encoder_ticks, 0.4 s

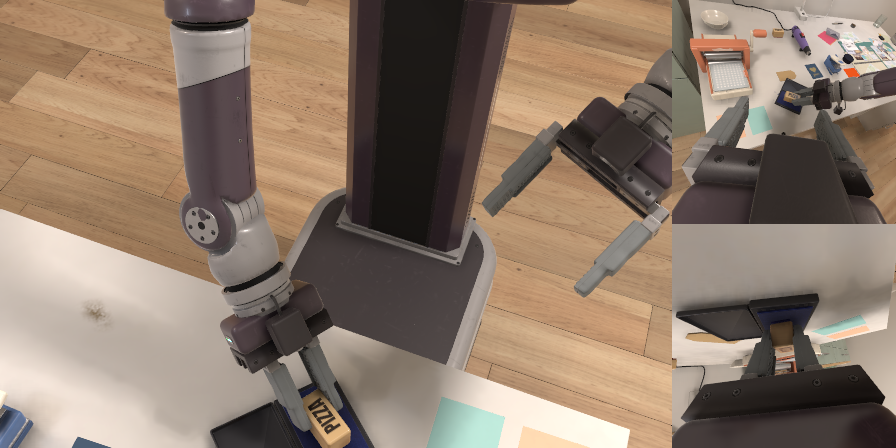R joints -22 59 67 27 116 26 -145, 517 87 39, 39 58 -71, -84 55 -1, 27. L joints 44 28 41 121 -70 -63 -3, 390 249 249, 75 -44 -50, -45 -89 10, 94. Torso joints 793. Camera 828 234 796, -56 -22 -79, -37 93 0
1803,2724,2812,2352,3367,2346,394,27,2550,2362,2511,3423,1255,1331,2012,94,793

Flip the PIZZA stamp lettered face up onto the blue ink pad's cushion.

1804,2724,2810,2353,3364,2346,395,62,2550,2362,2511,3423,1255,1331,2012,94,793
